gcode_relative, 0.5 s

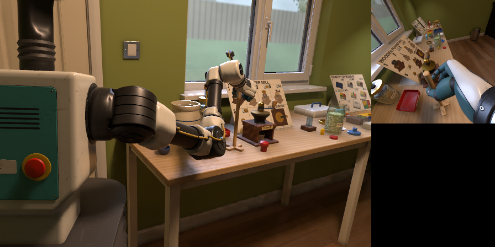R 664 -573 249, 75 10 -66, 13 -99 0, 14, tips 15 26 124, 15 67 125, 6 43 74, -10 40 66, -21 39 59. Base. Camera -515 -254 461, 96 -7 -28, -6 -100 4

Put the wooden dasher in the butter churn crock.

G91 G1 X0.0 Y0.0 Z0.0 A0.0 B0.0 C0.0 S9.9
M100 (thumb) -0.8 -0.2 0.1
M100 (index) 0.3 -5.6 0.2
